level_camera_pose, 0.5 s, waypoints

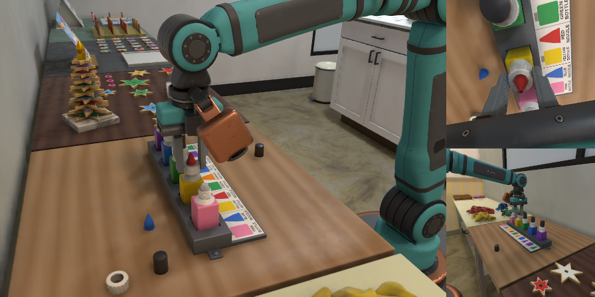R -55 345 630, 0 100 1, 94 0 35, 32. Base. Camera 454, 1 44 90, 100 -2 0
R486586408500600501594500535032 B500500500

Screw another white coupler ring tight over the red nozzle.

R486586408500600500567500426022
